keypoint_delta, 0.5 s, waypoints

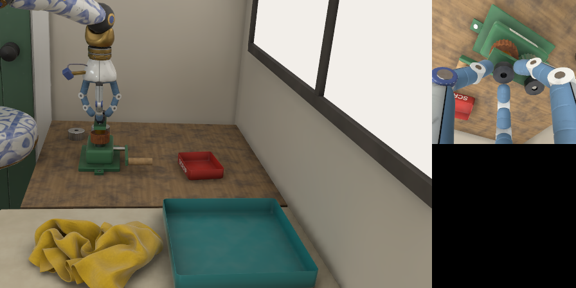R -277 438 1337, 0 100 0, -18 0 98, 31, tips 0 -23 146, 20 11 146, -21 12 146. Base. Camera 586, 3 35 94, 100 -8 0

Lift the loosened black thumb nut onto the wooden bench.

R501499500443501521556500479t500498500i502501500m498501500 B500500500
